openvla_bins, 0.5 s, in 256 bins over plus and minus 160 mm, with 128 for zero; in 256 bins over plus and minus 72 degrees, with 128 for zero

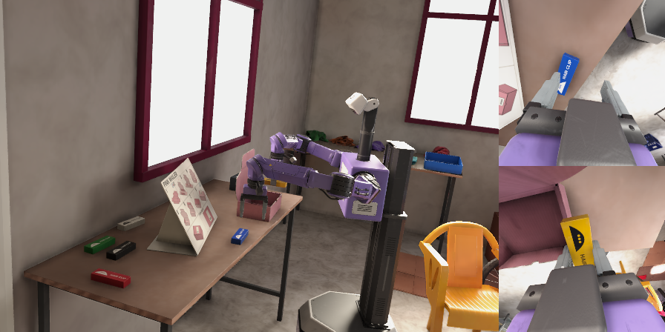R 127 81 2308, -8 96 25, 29 -22 93, 39. L 13 200 1877, -9 96 26, 100 9 -1, 80. Base. Camera 731, 9 -97 -23

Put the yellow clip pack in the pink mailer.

98 153 79 128 128 128 104 107 136 116 126 140 130 216 128 128 128
